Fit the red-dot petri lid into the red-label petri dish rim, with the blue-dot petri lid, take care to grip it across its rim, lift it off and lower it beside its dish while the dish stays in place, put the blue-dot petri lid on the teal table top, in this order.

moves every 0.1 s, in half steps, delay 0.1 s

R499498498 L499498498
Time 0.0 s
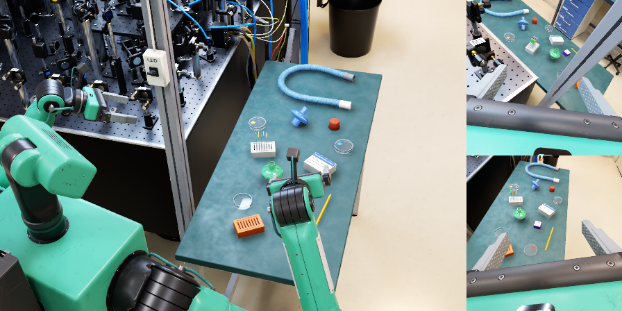C542 R525751510516545588597475496110e534806418 L414755585586544527536488407110e314805555

B498497504
B495488515
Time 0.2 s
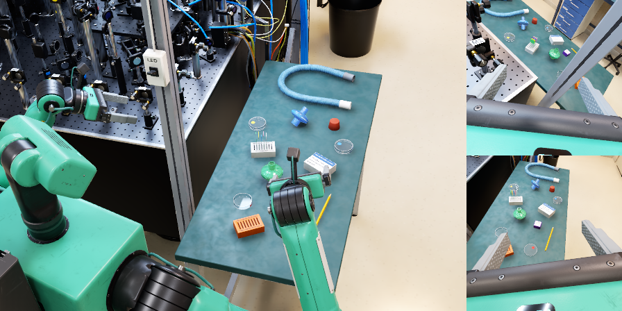C542 R525751510516546588597475496110e534806418 L414755585586544527536488407110e314805555

B490475530
L502496493 B486464543
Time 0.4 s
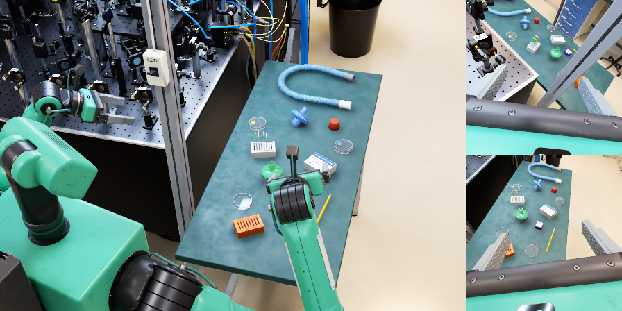C542 R524751512512546588597475501110e538805420 L410755582584544531540487409110e312805547

B483455553
B480448562
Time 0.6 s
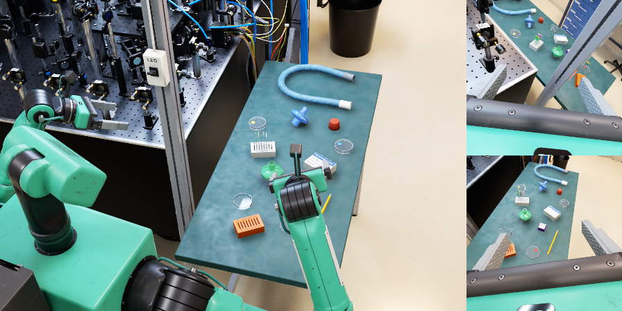C542 R525751514504545589596475508110e545806424 L405754574581544538547488413110e310805532

B479444567
B479443568
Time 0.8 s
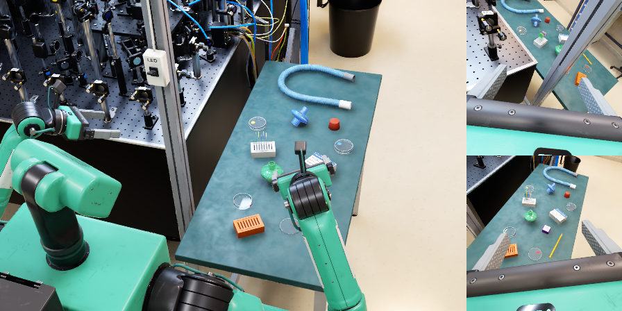C542 R525751516497546589595475516110e550806427 L401755567578544544554488417110e310805522

B480445566
B481450560
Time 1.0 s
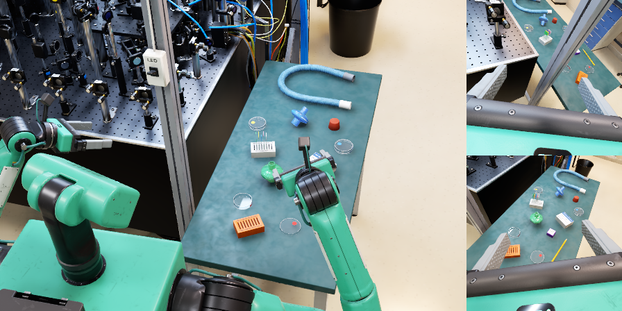C542 R524751520488545588593475526110e559805433 L396754557573544552562488423110e309805503

B484458551
R496498499 B487468540
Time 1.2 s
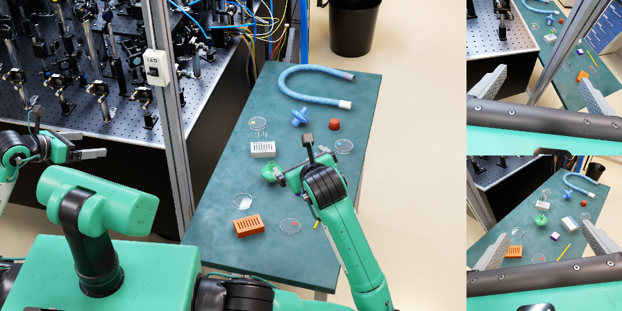C542 R524751523479545586590475535110e568806443 L392754546567544560570488430110e312805479

B491479526
B496490511
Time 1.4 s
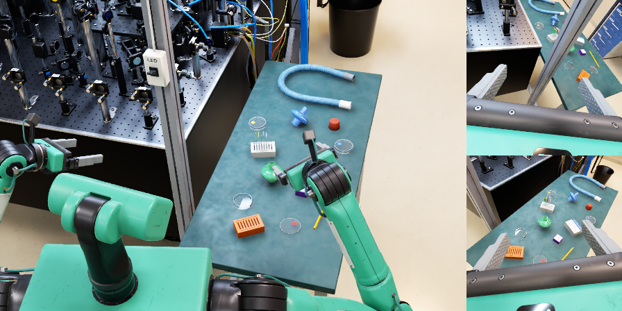C542 R523751524475545585588475539110e571805446 L391754542564544562573488433110e314805471

B499496504
B498493505
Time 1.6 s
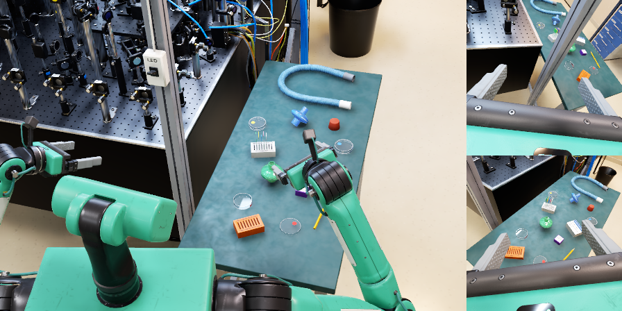C542 R523751525474546585588475540110e572805447 L390755542564544563574488433110e314805470

B495487509
B492481512
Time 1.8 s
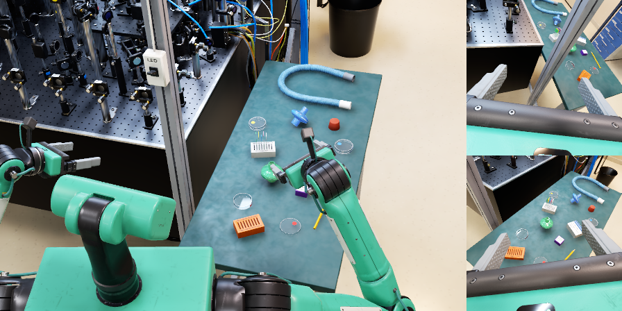C542 R523751525473546585588475541110e574806448 L390755540563544564574487435110e316805467

B490475516
B489469520
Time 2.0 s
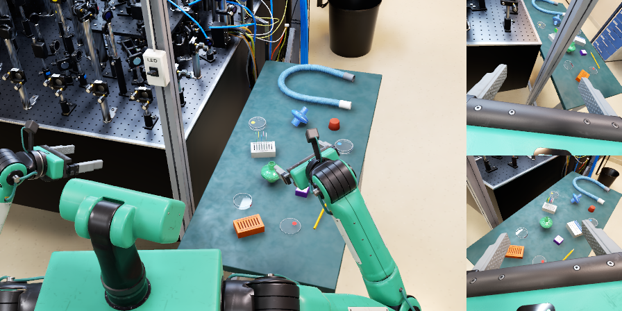C542 R526751524471545584587475543110e578805448 L392755536562544565576488436110e320805462

B487464524
B485459527
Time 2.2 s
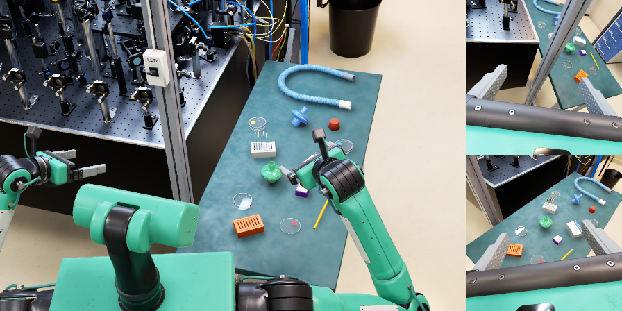C542 R529751525468546583585475546110e584806450 L395755531559544567578488439110e325805454

B484455530
B483450533
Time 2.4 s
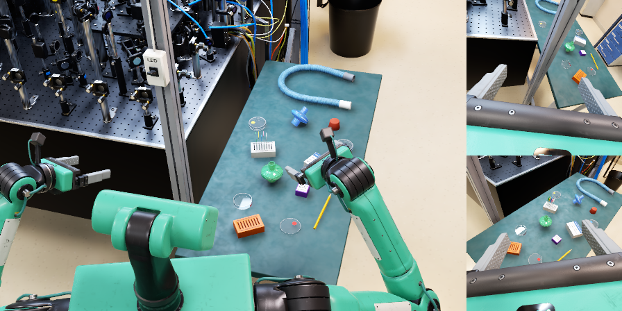C542 R533751524464545582583475550110e591806453 L399755525556544570581488443110e332805445

B481446536
B480443537
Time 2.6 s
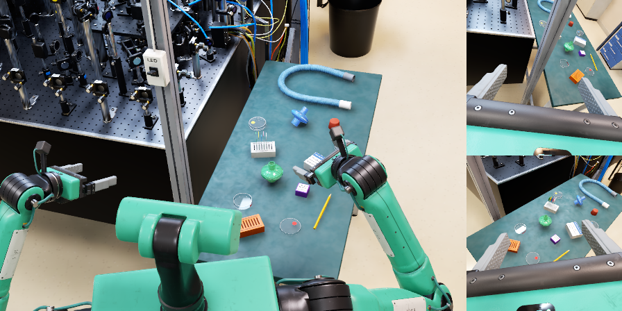C542 R536751525461546580581475554110e595806455 L402755520553544572583488446110e337805440

B479440539
B478438541
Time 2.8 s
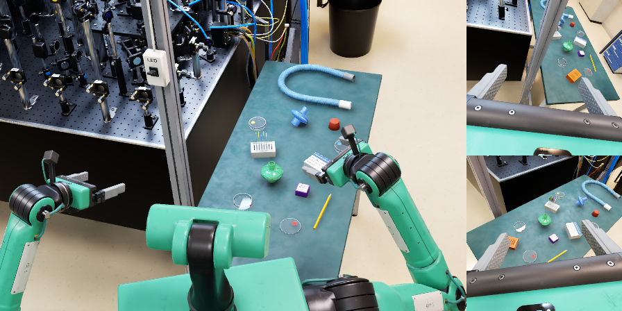C542 R542751525455546577576475559110e609806461 L409755511548544576587488453110e353805423

B478435543
B477433544
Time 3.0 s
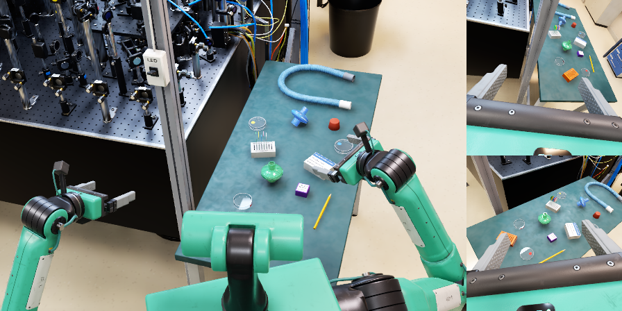C542 R546751526451546575573475563110e613806464 L414755505544544578589488457110e359805418

B477433544
B477433545
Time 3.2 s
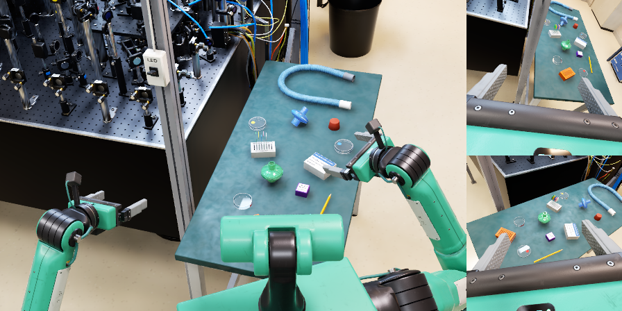C542 R552751528446546571569475568110e623805470 L422755497538544581592488463110e372805407

B477433544
B477433544
